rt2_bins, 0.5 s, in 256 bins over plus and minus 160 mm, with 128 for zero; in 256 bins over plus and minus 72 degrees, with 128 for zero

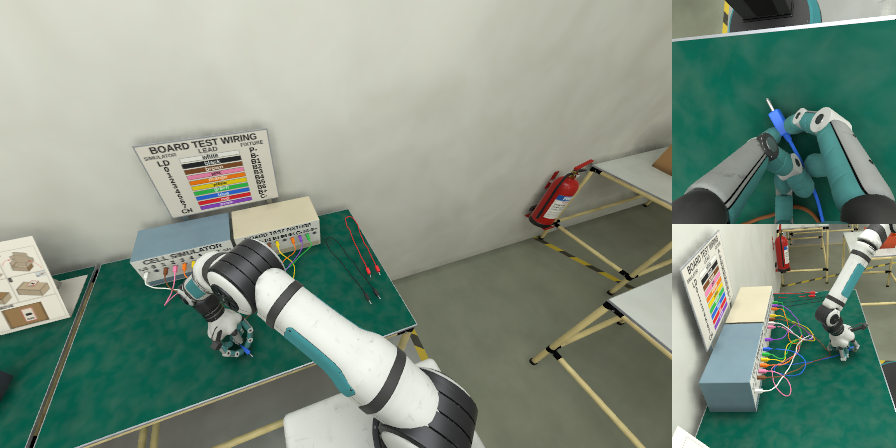R 448 326 864, -41 -30 -86, 70 51 -50, 39, tips 0 28 100, 11 -2 143, 16 22 109, -16 22 108, -12 -2 144. Base. Camera 21 163 1731, 69 -24 -68, -32 -95 0

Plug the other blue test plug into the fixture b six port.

0 129 127 149 128 127 129 191 128 128 128 128 128 128 128 128 128 128 128 128 128 128 128 128 128 128
